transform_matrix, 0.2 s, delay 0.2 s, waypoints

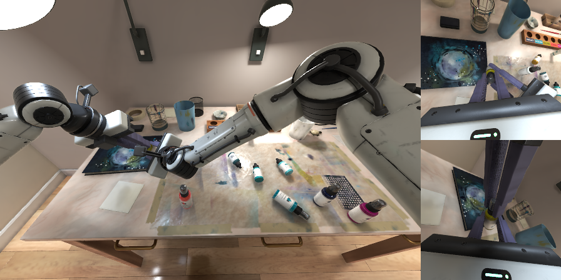R 535 212 77, 65 61 -45, 75 -40 53, 32. L 511 221 119, 47 -24 -85, 12 -94 33, 22. Base. Head -2 42. Camera 154 -3 459, 74 -2 -67, -3 -100 0
right matrix: -0.145 0.746 0.650 0.535 0.684 -0.400 0.611 0.212 0.715 0.533 -0.452 0.077; gripper: 0.032
left matrix: 0.874 0.115 0.471 0.511 0.254 -0.937 -0.242 0.221 0.414 0.331 -0.848 0.119; gripper: 0.022
base: 0.000 0.000 0.000
head: -0.034 0.732

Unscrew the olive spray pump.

right matrix: -0.145 0.742 0.654 0.535 0.680 -0.405 0.611 0.212 0.719 0.533 -0.446 0.077; gripper: 0.024
left matrix: 0.449 0.757 0.475 0.511 0.894 -0.382 -0.236 0.221 0.003 0.531 -0.847 0.118; gripper: 0.017
base: 0.000 0.000 -0.001
head: -0.032 0.731
